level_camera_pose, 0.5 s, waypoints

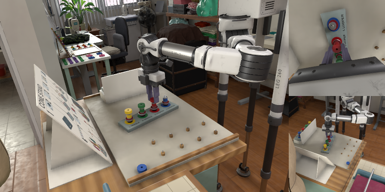R -5 419 833, 0 100 0, 64 0 -77, 26. Base. Camera 501, -4 44 90, 99 10 0
R499605458500600500564500423026 B500500500

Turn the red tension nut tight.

R499604458499600500460500408037
